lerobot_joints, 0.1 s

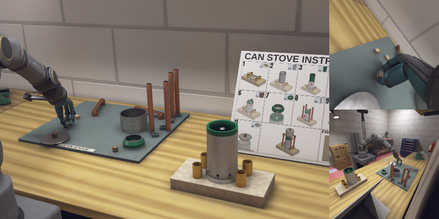R joints -32 47 -12 79 -7 19 24, 606 229 29, 0 0 -100, 99 15 0, 9, tips 12 27 104, 18 50 106, 4 47 104. Torso joints 525. Base. Camera -420 -670 573, 83 43 -36, 44 -90 -5
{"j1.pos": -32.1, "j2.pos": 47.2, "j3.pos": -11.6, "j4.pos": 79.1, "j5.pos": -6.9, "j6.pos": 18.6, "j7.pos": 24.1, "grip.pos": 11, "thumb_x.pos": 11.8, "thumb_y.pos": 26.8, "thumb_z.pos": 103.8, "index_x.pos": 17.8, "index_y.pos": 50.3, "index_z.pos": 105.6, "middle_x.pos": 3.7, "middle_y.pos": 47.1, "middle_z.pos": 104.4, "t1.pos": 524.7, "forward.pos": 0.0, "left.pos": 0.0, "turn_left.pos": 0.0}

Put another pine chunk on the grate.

{"j1.pos": -31.8, "j2.pos": 44.1, "j3.pos": -11.1, "j4.pos": 78.9, "j5.pos": -6.9, "j6.pos": 21.8, "j7.pos": 23.1, "grip.pos": 0, "thumb_x.pos": 13.6, "thumb_y.pos": 35.9, "thumb_z.pos": 100.7, "index_x.pos": 17.1, "index_y.pos": 40.6, "index_z.pos": 102.5, "middle_x.pos": 3.7, "middle_y.pos": 45.3, "middle_z.pos": 104.0, "t1.pos": 524.7, "forward.pos": 0.0, "left.pos": 0.0, "turn_left.pos": 0.0}
